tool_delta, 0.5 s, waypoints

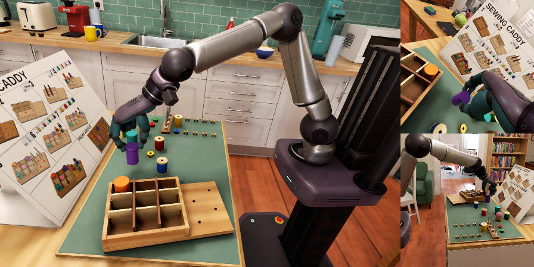R -145 361 508, 0 100 0, -97 0 -22, 26, tips 15 25 125, 24 67 126, 6 66 126, -10 40 58, -21 40 53. Base. Camera 1310, 5 52 85, 100 -10 0

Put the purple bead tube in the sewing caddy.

R589438465500500499485t502517495i499492498m500491497r500501499l500501497 B500500500
